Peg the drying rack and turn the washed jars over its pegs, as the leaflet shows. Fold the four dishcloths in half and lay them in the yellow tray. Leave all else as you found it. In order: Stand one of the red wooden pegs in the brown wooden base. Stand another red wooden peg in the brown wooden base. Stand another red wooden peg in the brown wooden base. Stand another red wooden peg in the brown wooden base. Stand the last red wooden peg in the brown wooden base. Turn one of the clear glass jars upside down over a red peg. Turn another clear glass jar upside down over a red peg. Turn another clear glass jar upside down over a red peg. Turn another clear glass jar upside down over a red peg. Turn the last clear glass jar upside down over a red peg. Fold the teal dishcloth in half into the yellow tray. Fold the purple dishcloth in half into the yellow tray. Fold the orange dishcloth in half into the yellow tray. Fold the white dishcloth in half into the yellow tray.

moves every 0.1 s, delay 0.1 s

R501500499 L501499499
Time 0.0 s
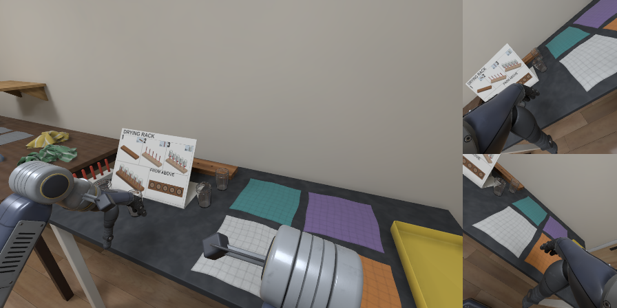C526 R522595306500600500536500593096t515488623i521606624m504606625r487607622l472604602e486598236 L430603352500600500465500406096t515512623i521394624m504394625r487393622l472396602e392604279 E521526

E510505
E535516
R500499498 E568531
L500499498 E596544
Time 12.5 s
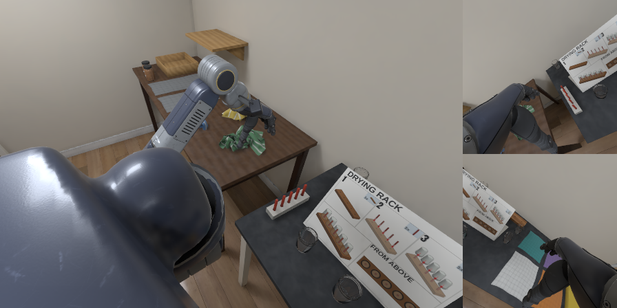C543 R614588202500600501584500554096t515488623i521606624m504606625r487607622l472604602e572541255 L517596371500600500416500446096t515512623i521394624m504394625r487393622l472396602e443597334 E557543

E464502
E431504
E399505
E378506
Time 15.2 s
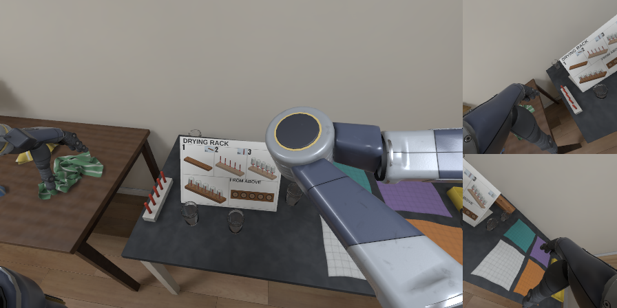C546 R604585306519598492522504597096t515488623i521606624m504606625r487607622l472604602e525554306 L400595332500600500490500400096t515512623i521394624m504394625r487393622l472396602e382596252 E506546

R515494510497504489500e501532500
R515494511498504488500e502536499
R514495514498502487500e503537497
R511495517498501487500e503538495
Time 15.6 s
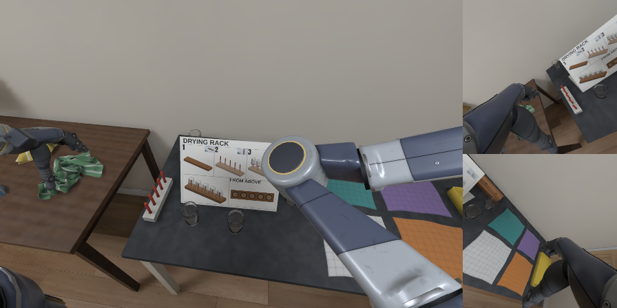C546 R611582311536592486529504596096t515488623i521606624m504606625r487607622l472604602e526568306 L400595332500600500490500400096t515512623i521394624m504394625r487393622l472396602e382596252 E506546

R509496520498501486500e504540492
R506499522498500486500e505541489
R502502525498498487500e507542486
R498506528498497487500e509544482
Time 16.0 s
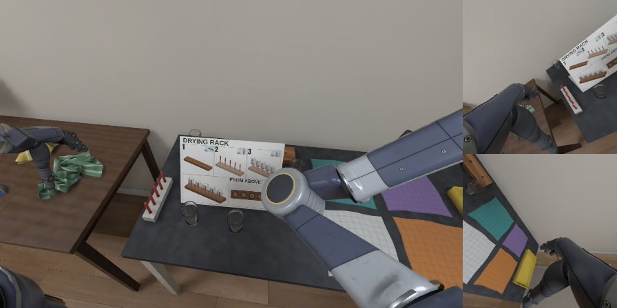C546 R615580321554582482529501596096t515488623i521606624m504606625r487607622l472604602e528586303 L400595332500600500490500400096t515512623i521394624m504394625r487393622l472396602e382596252 E506546

R495512529498495488500e509543479
R491518530497494489500e510541477
R486524531497493490500e512540473
R482532530497491492500e513538470
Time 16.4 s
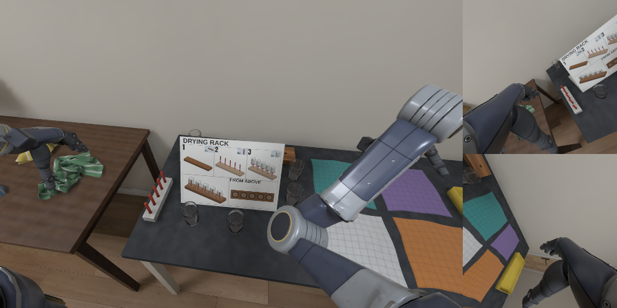C546 R612586335569570483522501597096t515488623i521606624m504606625r487607622l472604602e532604294 L400595332500600500490500400096t515512623i521394624m504394625r487393622l472396602e382596252 E506546

R478541528496490494500e513536467
R474549525496489495500e514534464
R470558522495487497500e516531461
R463567520495485502500e520528460
